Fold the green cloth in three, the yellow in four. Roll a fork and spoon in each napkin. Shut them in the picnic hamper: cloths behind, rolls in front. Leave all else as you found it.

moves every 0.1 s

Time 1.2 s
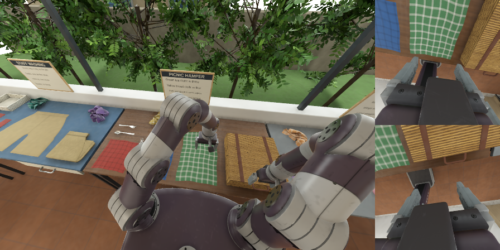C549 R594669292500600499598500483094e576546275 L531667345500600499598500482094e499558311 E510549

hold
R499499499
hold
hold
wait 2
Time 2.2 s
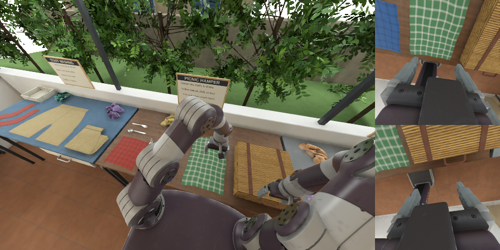C548 R599668286500600500597500475094e580547271 L540667343500600500597500474094e505558312 E515548

B545500500
B552500500
B554500500
B550500500
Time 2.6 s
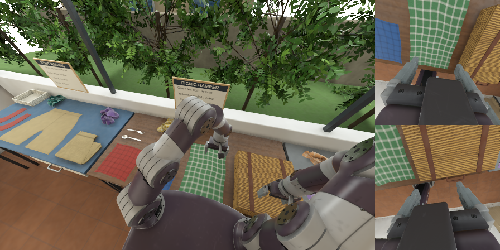C548 R598669284500600499597500475094e578547265 L540668341500600499597500474094e504558306 E515548

B540500500
B526500500
B511500500
hold
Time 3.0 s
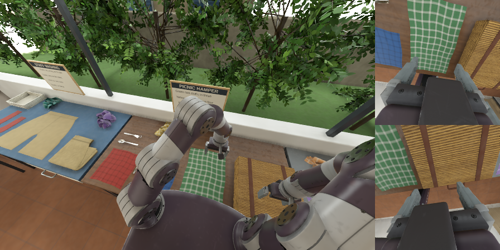C548 R598669283500600499597500475094e579546267 L540667340500600499597500474094e504558308 E515548

hold
hold
L500501503
hold
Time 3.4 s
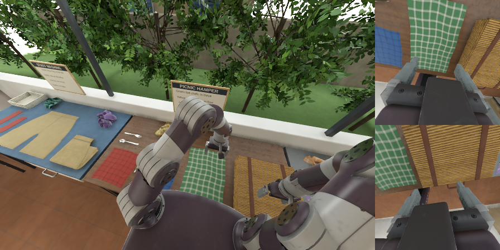C548 R599669285500600499597500475094e580547270 L540667342500600499597500474094e505558311 E515548

hold
hold
hold
R503501496500498499500
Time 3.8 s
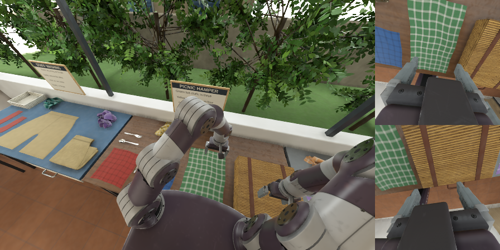C548 R599669284500600499597500475094e579547269 L540667342500600499597500474094e505558310 E515548

R510503495500495498496
R518506493500492497500
R523509490500490496496
R528512485500487495500
